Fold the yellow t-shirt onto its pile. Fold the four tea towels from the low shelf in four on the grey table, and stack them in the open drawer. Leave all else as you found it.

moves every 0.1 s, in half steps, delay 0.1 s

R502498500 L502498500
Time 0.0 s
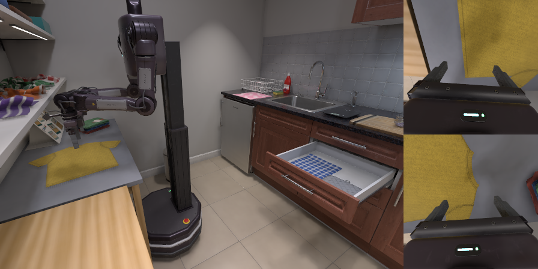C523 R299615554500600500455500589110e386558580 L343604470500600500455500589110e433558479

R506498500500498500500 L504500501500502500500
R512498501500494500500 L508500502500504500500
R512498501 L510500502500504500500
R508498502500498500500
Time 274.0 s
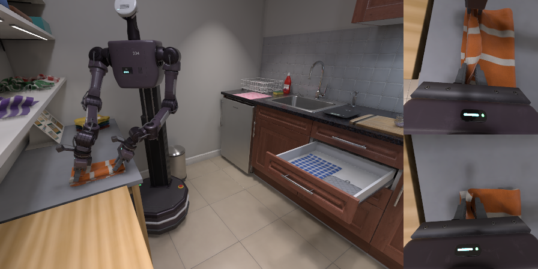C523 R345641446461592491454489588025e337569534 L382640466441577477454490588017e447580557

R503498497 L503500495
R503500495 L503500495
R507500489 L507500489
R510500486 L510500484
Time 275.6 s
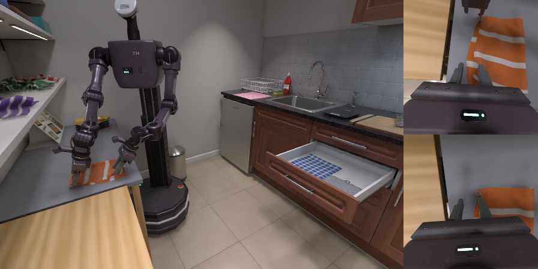C523 R352634433461592491454489588034e347560522 L389633453441577477454490588034e447579546

R488484524 L488484522
R491490518 L491490518
R497494512
L499500504
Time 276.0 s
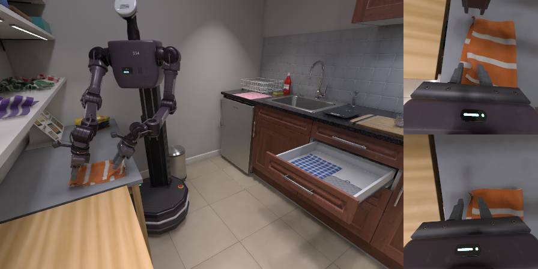C523 R349631437461592490454489588034e341564527 L387630457441577477453490588034e445579550

R500500502 L500500502
hold
hold
hold
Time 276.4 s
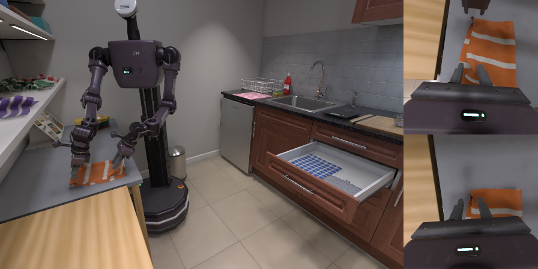C523 R349631438461592491454489588034e341564527 L387630458441577477454490588034e445579550

hold
L499498504
hold
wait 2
R497514505508502494509 L497516495508502492509
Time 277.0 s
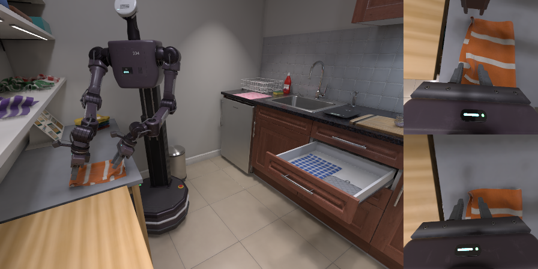C523 R349631438461592491454489588034e341564527 L386630458441577477454490588034e445579551

R493532511516504485518 L493534488516504485518
R495540513519504482500 L490540483519504482500
R497538512517502484500 L491536487519502482500
R499526510511500490500 L495524495511500490500
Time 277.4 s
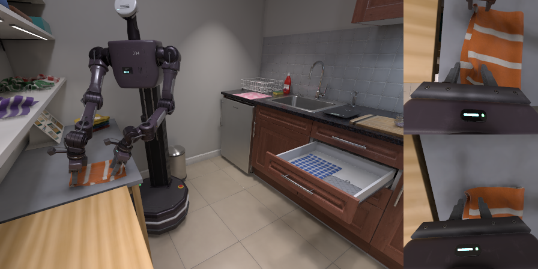C523 R348638439471596503454484587035e345562524 L385637455449585489454484588052e444577541

R500514506503500497500 L500516502503500497500
R500508506 L503512505
R501508504 L501510502
R500510502 L500510502
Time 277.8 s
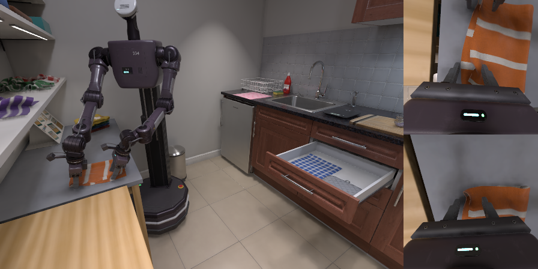C523 R348643440473596506454482587052e347560522 L384641454451587492454483587052e443575537

R499508504 L500510502
R499504506 L499504504
R498502508 L498500510
R497502512 L494498515
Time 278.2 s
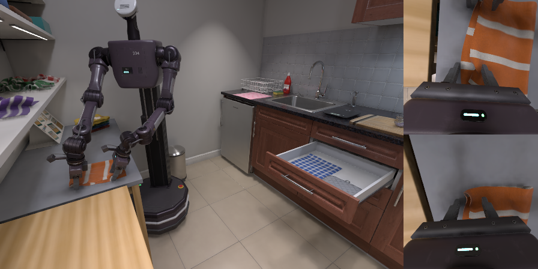C523 R348644440473596505454483587052e348559521 L384643455451587491454483587052e444575536

R494502515 L492498516
R493500519 L491498518
R491500520 L491498520
R491500518 L490498522
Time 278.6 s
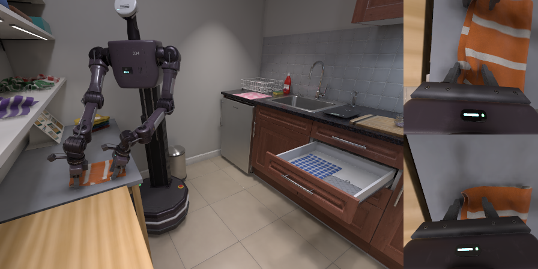C523 R347644441474596505454483587053e346561523 L383643458451587491454483587052e444576539

R492500516 L491498520
R494502517 L491500518
R494502515 L491500518
R494502515 L492498516
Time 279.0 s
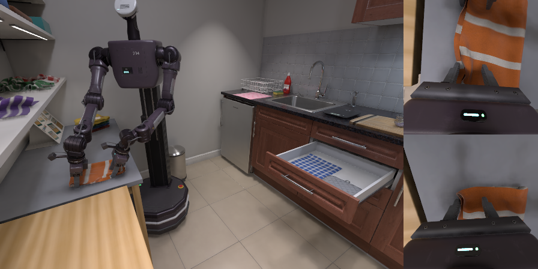C523 R346644444474596504454483587053e345564526 L380643462451587491454483587052e444577543

R495502513 L495498511
L499498506
R496500507
L500500502
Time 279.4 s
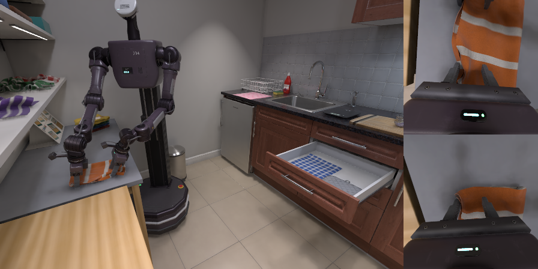C523 R346644445474596504454483587053e344565528 L380643464451587491454483587052e443578545

hold
hold
hold
hold
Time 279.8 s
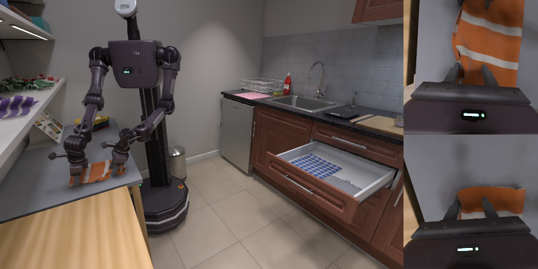C523 R346644445474596505454483587053e344565528 L379643464451587491454483587052e443578545

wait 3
R497502505
R499504506496500499500 L500500502494500499500
R497506505491502496500 L500502502491500496500
R497506505491502496500 L500504502489500493500
R497506505491500496493 L499504504489500495493
